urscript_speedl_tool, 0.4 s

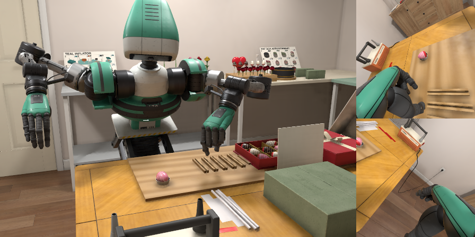R -409 301 931, 0 100 0, 34 0 -94, 96, tips 15 -12 123, 21 106 124, 4 106 125, -13 107 122, -28 104 102. L 104 351 947, 0 100 0, 69 0 73, 19, tips 15 -23 125, 15 -71 125, 7 -44 74, -10 -41 65, -22 -39 59. Base. Camera 435, 0 25 97, 100 1 0

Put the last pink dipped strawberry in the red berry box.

speedl(in_tool([0.000, 0.000, 0.000, 0.00, 0.00, 0.00]), a=5) # right
rq_move(0) # right
set_thumb([0.000, 0.000, 0.000]) # right
set_index([0.000, 0.000, 0.000]) # right
set_middle([0.000, 0.000, 0.000]) # right
set_ring([0.000, 0.000, 0.000]) # right
set_little([0.000, 0.000, 0.000]) # right
speedl(in_tool([0.089, -0.264, 0.005, 0.00, 0.00, 0.28]), a=5) # left
rq_move(204) # left
set_thumb([0.000, 0.000, 0.000]) # left
set_index([0.000, 0.000, 0.000]) # left
set_middle([0.000, 0.000, 0.000]) # left
set_ring([0.000, 0.000, 0.000]) # left
set_little([0.000, 0.000, 0.000]) # left
set_base([0.000, 0.000, 0.000])
